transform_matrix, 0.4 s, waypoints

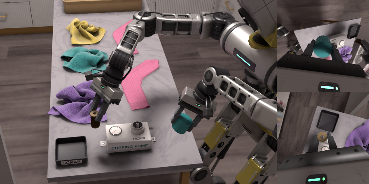R 618 -103 981, 48 11 -87, 22 -98 -1, 29. L 383 70 998, 37 -17 -91, 72 -57 40, 51. Base. Camera 948 860 1902, -35 -69 -63, -90 43 2
right matrix: 0.849 0.217 0.483 0.618 0.186 -0.976 0.112 -0.103 0.495 -0.005 -0.869 0.981; gripper: 0.029
left matrix: 0.582 0.722 0.374 0.383 0.808 -0.565 -0.165 0.070 0.092 0.399 -0.912 0.998; gripper: 0.051
base: 0.000 0.000 0.000

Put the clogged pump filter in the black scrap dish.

right matrix: 0.854 0.168 0.493 0.687 0.144 -0.986 0.087 -0.113 0.501 -0.004 -0.866 0.941; gripper: 0.001
left matrix: 0.582 0.722 0.374 0.383 0.808 -0.565 -0.167 0.070 0.091 0.399 -0.912 0.998; gripper: 0.041
